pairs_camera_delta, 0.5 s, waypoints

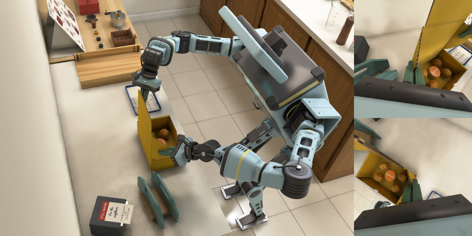R -150 -64 1581, -25 89 39, -89 -37 27, 2. L -57 131 1439, -83 7 55, 39 -64 66, 2. Base. Camera 1283, 6 -69 -72

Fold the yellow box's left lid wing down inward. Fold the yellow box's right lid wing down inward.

R: position x=+12 y=+7 z=-8 rotation rx=-1.4 ry=+14.2 rz=+14.4 grip=-2 | L: position x=+2 y=-14 z=+14 rotation rx=+1.3 ry=-13.9 rz=-14.7 grip=-2 | base forward=+0 left=+0 turn_left=+0.0
